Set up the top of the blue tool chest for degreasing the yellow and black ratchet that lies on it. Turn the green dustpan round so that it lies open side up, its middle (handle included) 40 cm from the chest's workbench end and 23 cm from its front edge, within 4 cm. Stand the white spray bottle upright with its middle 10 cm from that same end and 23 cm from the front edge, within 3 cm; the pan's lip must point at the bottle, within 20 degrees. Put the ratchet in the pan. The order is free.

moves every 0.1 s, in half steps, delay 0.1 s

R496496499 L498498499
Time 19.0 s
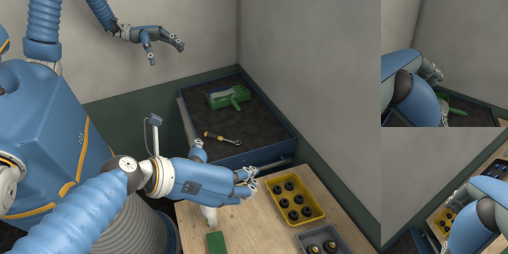C544 R507631348528556578582528450154t526483696i537667699m507668700r478668694e419554217 L451623519553560440421509439154t526517696i537333699m507332700r478331694e379499491

Li499500500m500503500
Li496500500m500531498r500517502
Li493500499m501570477r500566490
L496496501i491500499m503587440r502594454
Lm503564432r504581417
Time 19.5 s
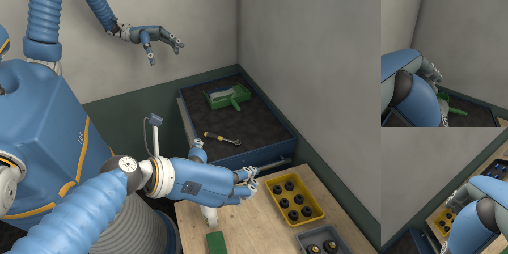C544 R507630348528556578581529450154t526483696i537667699m507668700r478668694e418554217 L451623519553560440421509439124t526517696i530333698m508402676r478397682e379499491

Lm503528450r504539425
hold
Lm500502490r500500488
Lm500500493r500500497
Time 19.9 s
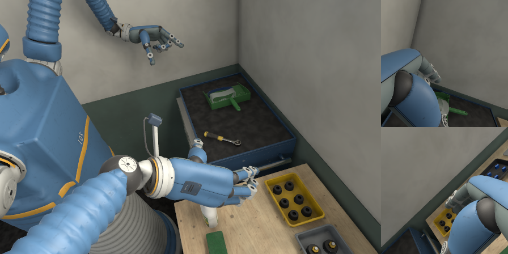C544 R507630348528556578581529450154t526483696i537667699m507668700r478668694e418554217 L450623519553560440421509439110t526518696i527333697m511430625r482436608e379499491

hold
hold
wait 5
L514520473502496505500t500497501i500511502
L532542445507490511500t500489502i500519502
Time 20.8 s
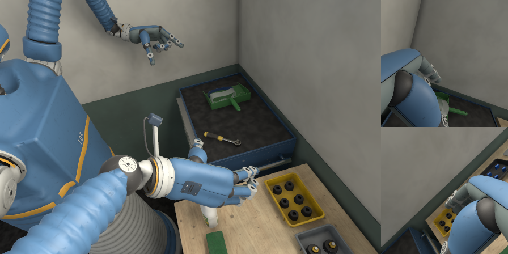C544 R507630348528556578581529450154t526483696i537667699m507668700r478668694e418554217 L451623519553560440421509439110t526518696i527333698m511430620r482436607e379499491

R498498499 L551566414511486517500t500489502i500518502
L561578396512484519500t500489501i500513500e596520381
L566584389514482520500t500490500i500512500e606528359
L565588387514482522500t500490500i500511500e606538340
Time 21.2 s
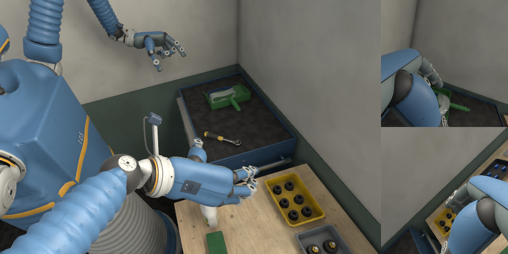C544 R508631348528557577581528449154t526483696i537667699m507668700r478668694e419554218 L459633508552567447425506434086t527505699i527355700m511430620r482436607e392501476

L564588389516482522500t500490499i500512500e597542330
L561588390516482522500t500490500i500512500e569538348
L561588390516482522500t500490500i500512500e545530376
L563588391514480522500t499489500i500512492e531526399
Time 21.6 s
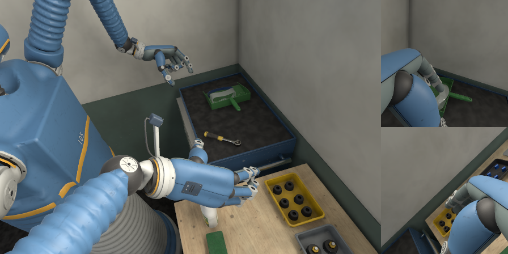C544 R508631348528557577581529449154t526483696i537667699m507668700r478668694e419554218 L470647491548577457431503428065t527492698i527371700m511430620r482436607e404506452

L563588391514482522500t500490500i502512486e528530406
L564590389514482522500t500490500i503511480e533540404
L564592389514484522500t501490498i503508486e538550401
L563594391512484519500t500490493i501503493e544562399
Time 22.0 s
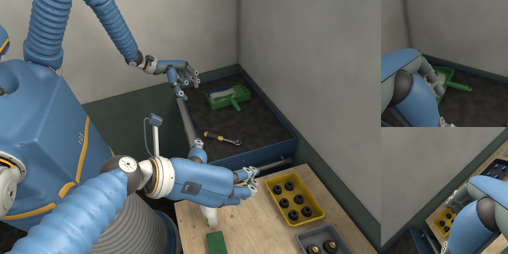C544 R508631348528557577581529449154t526483696i537667699m507668700r478668694e419554218 L479660478544584467438501422047t526481698i529386686m511430620r482436607e407509442

L560596394511486517500t501489486i500502498e548572404
L556600399509488516500t502489481e551578427
L552606404506490513500t502489487e559584457
L548612409505492510500t500493500i501506498m500500497r500499497e567590485
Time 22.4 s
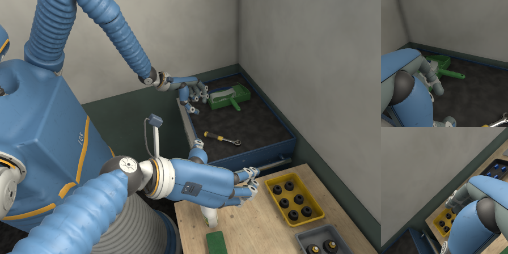C544 R508631348528557577581529449154t526483696i537667699m507668700r478668694e419554218 L491678460537590477446500416028t529464682i530390678m511430620r482436607e415521425

L545612418504494508500t500501503i500500501m500499500r500499500e569594503
L539606429504496506500t500500497i500501500m500500501e566592510
L528576450t501496494i501503499m500500499r500500499e549572511
L512542470t501500495i500499500m500500501r500501501e531544509
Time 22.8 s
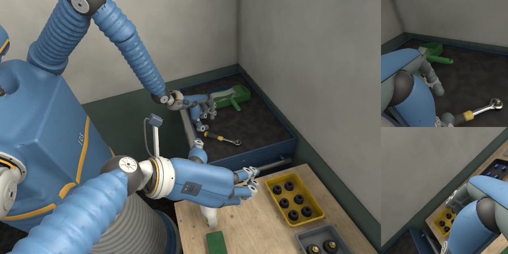C544 R508631348528557577581529449154t526483696i537667699m507668700r478668694e419554218 L498695448533593481449500414024t529461680i531392678m511430619r482435606e425534425

L501514490500500500500t500500498e515520505
Li499496501e507510505
Lt500500499
hold
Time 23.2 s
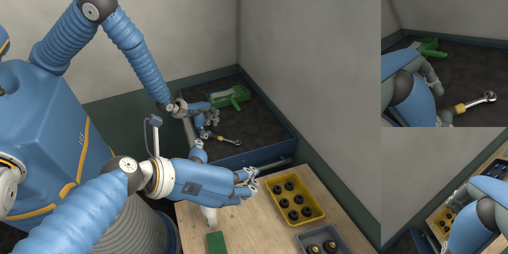C544 R508631348528556578581529450154t526483696i537667699m507668700r478668694e419554218 L500699445532593481449500414024t529460677i531391678m511430620r482436607e426536426

hold
hold
hold
L494494504
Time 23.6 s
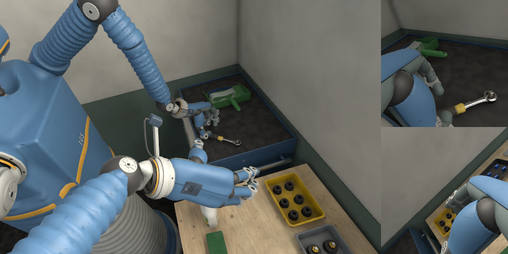C544 R508631348528556578581529450154t526483696i537667699m507668700r478668694e419554218 L500699445532593481449500414024t529460676i531390678m511430620r482436607e426536427

hold
hold
L497496503
hold
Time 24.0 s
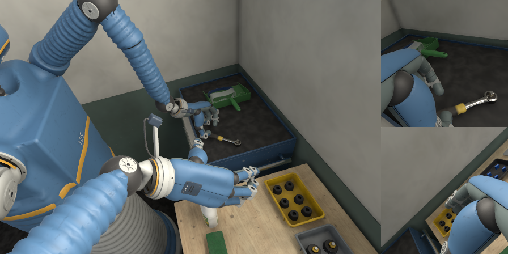C544 R508631348528556578581529450154t526483696i537667699m507668700r478668694e419554218 L499698446532593481449500414024t529460676i531390678m511430620r482436607e426536427

hold
L497524503e524528529
L495552502500498500500e542552561
L494570504e552570582
L496570505e550574583
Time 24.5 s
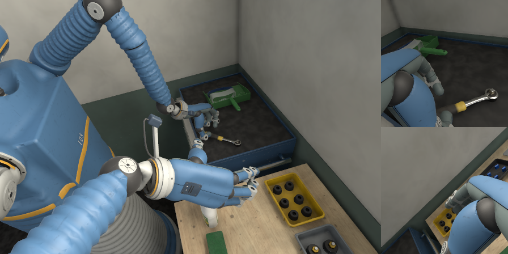C544 R507631348528556578581529450154t526483696i537667699m507668700r478668694e419554218 L499703446532593481450500414024t530460676i531390678m511430620r482436607e428538430

L496556505499498497500e539564571
L494544504498498499500e530554555
L493526502e519538536
Le511524518
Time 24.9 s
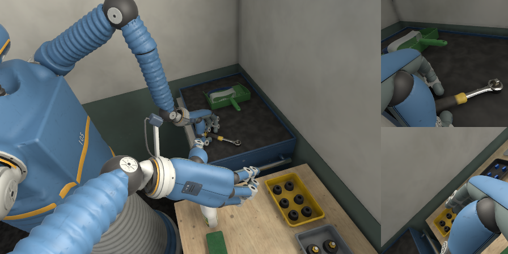C544 R508631348528556578581529450154t526483696i537667699m507668700r478668694e419554218 L499712446533593482451500413024t530460676i531390678m511430620r482436607e434547442

hold
hold
hold
L497500501t499494501i500503501e504508508
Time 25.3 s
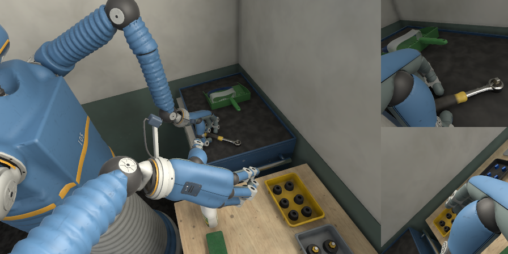C544 R508631348528556578581529450154t526483696i537667699m507668700r478668694e419554218 L499713446533593482451500413024t530460676i531390678m511430620r482436607e435549445

L497496501500500500500t499486500i501511501e504506518
hold
L496496501t500502500i500500499
Lt501501498i500501497m500500497r500499497
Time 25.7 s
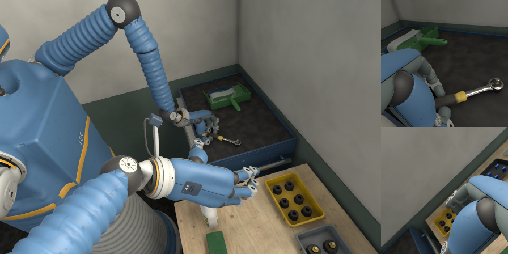C544 R508631348528556578581529450154t526483696i537667699m507668700r478668694e419554218 L499713446533593482451500413010t529449676i531398679m511430620r482436607e435549447

Lt502495496i502507495m500501495r500500495
Lt502488496i502511496m500501495
Lt501491498i501508498m500500495r500500495
Lt500495500i500504500m500500495r500500495
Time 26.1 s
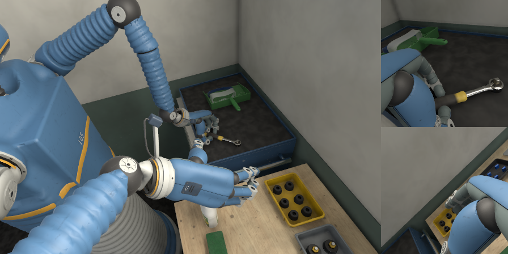C544 R508631348528556578581529450154t526483696i537667699m507668700r478668694e419554218 L499713446533593482451500413008t530449674i532400676m511430614r482436602e435549448

Lm500500495
L497492501499500497500t500496499m500500495r500499496
L497484501498500495500t500495498i501507498m500500495r500499496e502502526
L497472501494500492500e499498552
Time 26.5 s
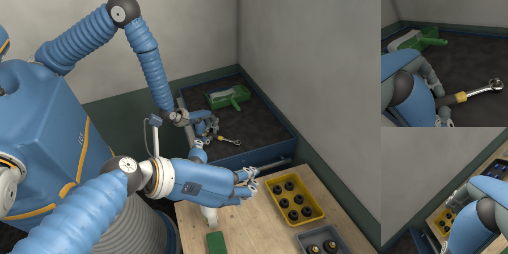C544 R508631348528556578581529450154t526483696i537667699m507668700r478668694e419554218 L499712446533592481451500413009t530449675i532399678m511430608r482434596e435549448

L497460503493500489500t500494498m500500495r500499496e495492570
L495446502489500483500
L494430504486500478500t501492497i501508497m500499496r500498497
L495414502484500473500t502490497i502510497m500498498r500498498
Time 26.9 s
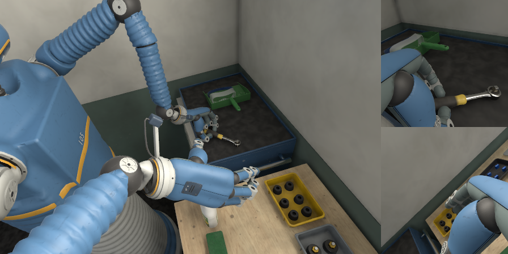C544 R508631348528556578582529450154t526483696i537667699m507668700r478668694e419554218 L499706446539590479451501413009t529449675i532400678m511430603r482434592e434547456

L495402502481500470500t502489496i502511496
L496412501482500473500t502488496i502511495r500499499
L497438501t502486494i502512494
Lt502485494i502513493
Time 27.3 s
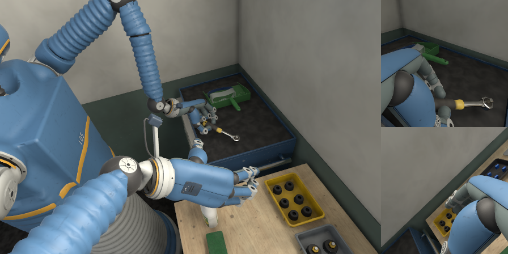C544 R507631348528556578582529450154t526483696i537667699m507668700r478668694e418554217 L499691446552580471451500413008t529449676i532402678m511428601r482431590e429540468

Lt503483493i503515493
hold
hold
L509484535499508497500
